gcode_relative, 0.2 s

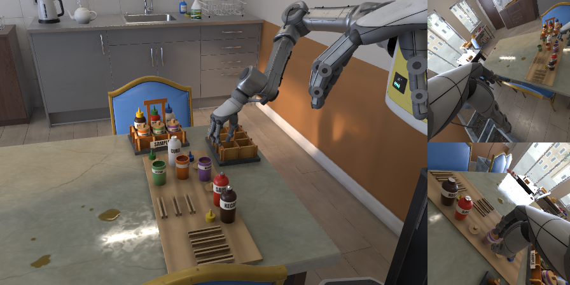R 558 -311 163, 4 -3 -100, 90 43 2, 21, tips 16 32 134, 25 69 135, 7 70 135, -11 43 71. L 454 399 589, 0 0 -100, -91 42 0, 104, tips 9 10 133, 25 -112 135, 7 -113 135, -11 -113 131. Base. Camera 694 829 763, -8 -88 -47, -100 8 1

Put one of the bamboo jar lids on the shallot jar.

T1 G91 G1 X18.9 Y34.0 Z-27.5 A1.0 B0.8 C2.2 S21.0
